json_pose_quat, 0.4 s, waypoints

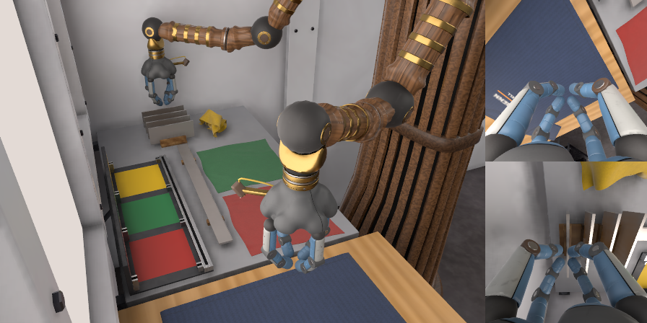R 557 -680 110, 0 0 -100, 80 60 0, 21, tips 0 -22 177, 17 0 176, 0 18 176, -17 0 176. L 644 364 210, 0 0 -100, 0 -100 0, 19, tips 0 22 177, 17 0 176, 0 -17 176, -17 0 176. Base. Camera 992 818 794, -39 -74 -54, -88 48 -2
{"right": {"position": [0.557, -0.680, 0.110], "rotation": [0.002, 0.447, 0.894, 0.000], "gripper": 0.021, "thumb": [0.000, -0.022, 0.177], "index": [0.017, 0.000, 0.176], "middle": [0.000, 0.018, 0.176], "ring": [-0.017, 0.000, 0.176]}, "left": {"position": [0.644, 0.364, 0.210], "rotation": [0.001, -1.000, 0.000, 0.001], "gripper": 0.019, "thumb": [0.000, 0.022, 0.177], "index": [0.017, 0.000, 0.176], "middle": [0.000, -0.017, 0.176], "ring": [-0.017, 0.000, 0.176]}, "base": [0.000, 0.000, 0.000]}

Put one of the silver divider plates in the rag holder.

{"right": {"position": [0.561, -0.678, 0.099], "rotation": [0.003, 0.444, 0.896, -0.002], "gripper": 0.027, "thumb": [0.000, -0.023, 0.179], "index": [0.024, 0.000, 0.179], "middle": [0.000, 0.024, 0.179], "ring": [-0.024, 0.000, 0.179]}, "left": {"gripper": 0.028, "thumb": [0.000, 0.025, 0.178], "index": [0.022, 0.000, 0.178], "middle": [0.000, -0.022, 0.178], "ring": [-0.023, 0.000, 0.179]}, "base": [0.000, 0.000, 0.001]}
